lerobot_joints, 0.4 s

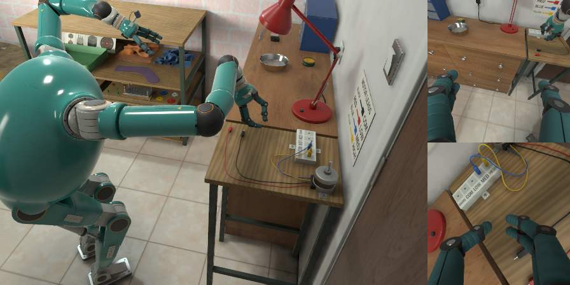R joints 113 70 -70 94 60 -104 -137, 638 -344 87, 32 -51 -80, -94 -13 -30, 22, tips 0 -20 145, 12 19 147, -12 19 147. L joints -1 110 61 138 -91 45 -49, 460 164 217, 66 -50 -55, -59 -81 3, 126, tips 0 75 145, 12 -74 147, -12 -74 147. Torso joints 319. Base. Camera -45 -1071 797, 42 64 -64, 85 -53 3
{"right_j1.pos": 113.3, "right_j2.pos": 70.1, "right_j3.pos": -69.8, "right_j4.pos": 94.3, "right_j5.pos": 60.1, "right_j6.pos": -103.7, "right_j7.pos": -137.3, "right_grip.pos": 17, "right_thumb_x.pos": 0.0, "right_thumb_y.pos": -19.9, "right_thumb_z.pos": 145.5, "right_index_x.pos": 11.5, "right_index_y.pos": 19.0, "right_index_z.pos": 146.6, "right_middle_x.pos": -11.5, "right_middle_y.pos": 18.7, "right_middle_z.pos": 146.6, "left_j1.pos": -0.6, "left_j2.pos": 109.9, "left_j3.pos": 60.5, "left_j4.pos": 138.1, "left_j5.pos": -90.7, "left_j6.pos": 45.5, "left_j7.pos": -48.9, "left_grip.pos": 100, "left_thumb_x.pos": 0.0, "left_thumb_y.pos": 75.1, "left_thumb_z.pos": 145.4, "left_index_x.pos": 11.5, "left_index_y.pos": -74.0, "left_index_z.pos": 146.6, "left_middle_x.pos": -11.5, "left_middle_y.pos": -74.0, "left_middle_z.pos": 146.6, "t1.pos": 319.1, "forward.pos": 0.0, "left.pos": 0.0, "turn_left.pos": 0.0}

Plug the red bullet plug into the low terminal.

{"right_j1.pos": 115.0, "right_j2.pos": 68.8, "right_j3.pos": -68.2, "right_j4.pos": 92.1, "right_j5.pos": 72.5, "right_j6.pos": -105.1, "right_j7.pos": -123.9, "right_grip.pos": 17, "right_thumb_x.pos": 0.0, "right_thumb_y.pos": -20.4, "right_thumb_z.pos": 145.5, "right_index_x.pos": 11.5, "right_index_y.pos": 19.4, "right_index_z.pos": 147.0, "right_middle_x.pos": -11.5, "right_middle_y.pos": 19.4, "right_middle_z.pos": 147.0, "left_j1.pos": -0.6, "left_j2.pos": 109.9, "left_j3.pos": 60.5, "left_j4.pos": 138.2, "left_j5.pos": -90.8, "left_j6.pos": 45.4, "left_j7.pos": -48.9, "left_grip.pos": 100, "left_thumb_x.pos": 0.0, "left_thumb_y.pos": 75.1, "left_thumb_z.pos": 145.4, "left_index_x.pos": 11.5, "left_index_y.pos": -74.0, "left_index_z.pos": 146.6, "left_middle_x.pos": -11.5, "left_middle_y.pos": -74.0, "left_middle_z.pos": 146.6, "t1.pos": 319.8, "forward.pos": -0.1, "left.pos": 0.1, "turn_left.pos": 0.0}
